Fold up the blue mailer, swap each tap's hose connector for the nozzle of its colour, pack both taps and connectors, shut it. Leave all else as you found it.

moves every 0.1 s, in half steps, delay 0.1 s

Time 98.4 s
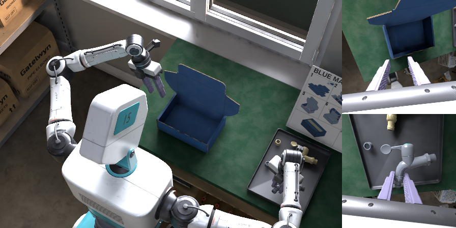C558 R590939437497600502570504429025e575863363 L472894518531594485576466444050e380854517

R465442516507526530500 L470512445473518436500
R439440529509528533500 L475518444476516436500
R422444539510528535500 L480524445479510434500
R414450545510526535500 L481530447482508434500
R412454546509526533500 L481536450484506440500
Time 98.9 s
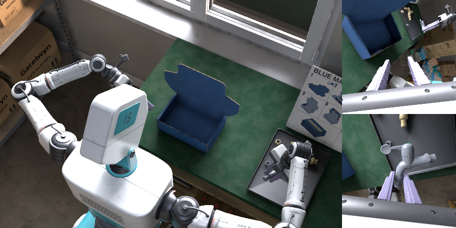C558 R575921444470594514546527415025e575861362 L464900501577548458525417451050e342872497

R431466538507520527500e500492500 L485534462489504454500e478512474
R453480524504514519500 L491526474492502469500e491512487
R467488519503510515500 L496518481495502476500e499524491
R470490517504508512500 L496520478495504479500e502542489
R470490517504510509500 L495520479494504477500e502556482
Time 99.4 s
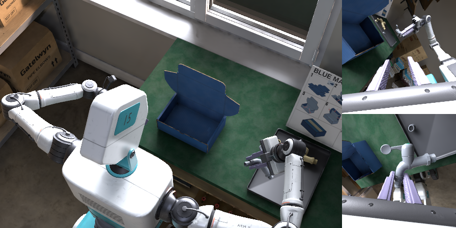C558 R561914452455586524527538411025e575860362 L461907493587516453494410458050e338876492

R470488517503510510500 L493520480494502477500e501562474
R456486522502512520500 L494516485495500484500e501546477
R431482535500516534500 Le500520490
R414480542499518543500
R410480546498518546500
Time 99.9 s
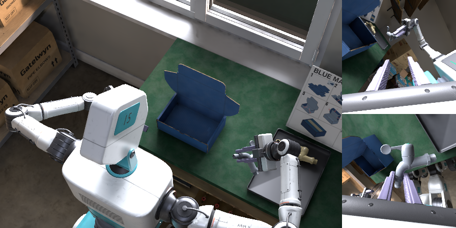C558 R546910460441574532505543410025e576861364 L460911489587500451479410462050e338888487

R410478546498520546500
R410478546498520546500
R409480548498520546500
R409482548498520546500
R412482546496518542500
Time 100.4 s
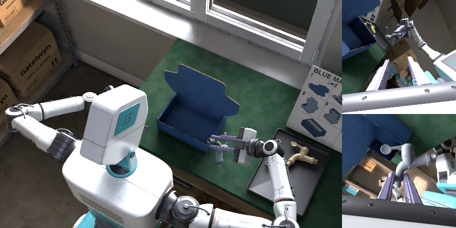C558 R523905471423548542474536411025e576865368 L460911489587500451479410462050e338888487

R414484545495510538500
R413486543496504535500e499548550
R413486543496504532500e492566550
R414486542496504532500e485576548
R414488542495504534500e476584549
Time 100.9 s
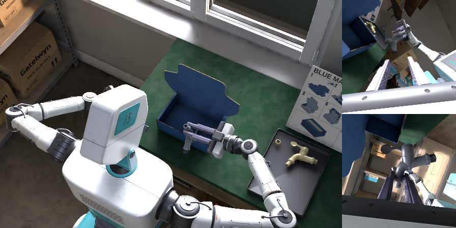C558 R496900485414518548455517412025e575881383 L460911489587500451479410462050e338888487

R416488544495506534500e465592550
R416488544496506532500e454598548
R436490534496504525500e457578536
R470496517
R495500504501500502500
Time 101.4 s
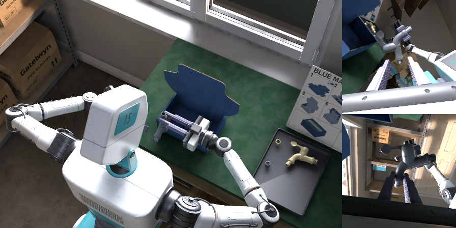C558 R476897495414497550450500414025e566900393 L460911489587500451479410462050e338888487

R502500499
hold
R499500498500500500500
hold
R500500500 L497500500
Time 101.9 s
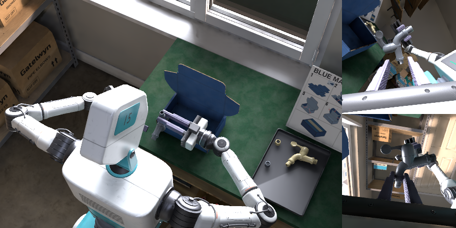C558 R476897495414496550449500414025e566901393 L460911489587500451479410462050e338888487

hold
hold
hold
L524498485501496502497e503516493
L547496469501490502494e505530486
L551496468501488502500e507532485
